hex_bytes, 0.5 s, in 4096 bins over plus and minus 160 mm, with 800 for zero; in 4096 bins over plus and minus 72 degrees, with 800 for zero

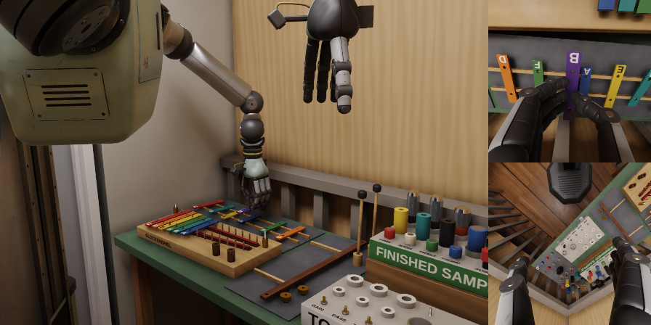R 132 65 679, 0 100 0, -4 0 100, 126, tips 0 -75 145, 23 74 147, 0 74 147, -23 74 147. L 21 449 1327, 1 100 0, -69 1 73, 3, tips 0 11 145, 23 -10 147, 0 -10 147, -23 -10 147. Base. Camera 531, -1 24 97, 100 3 0

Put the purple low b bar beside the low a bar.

8057FB7FE800800800000800800800800800800800800800800800800D198287697F48097D4FFF800800800800800800800800800800800800800800800
